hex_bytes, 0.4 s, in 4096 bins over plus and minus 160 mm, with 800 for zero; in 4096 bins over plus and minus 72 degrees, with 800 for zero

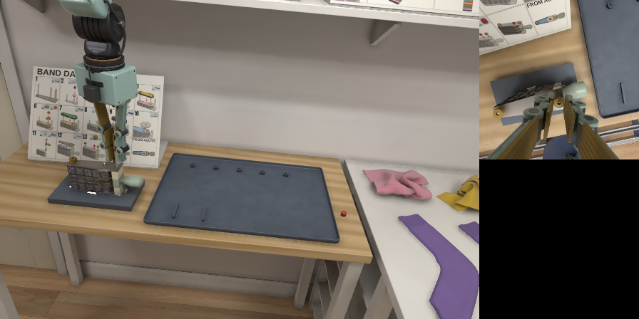R -296 501 820, 0 100 1, 91 0 -41, 18. Base. Camera 644, 4 52 86, 100 -8 0

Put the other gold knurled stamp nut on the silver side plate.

8057FF841800800800F1A800800800
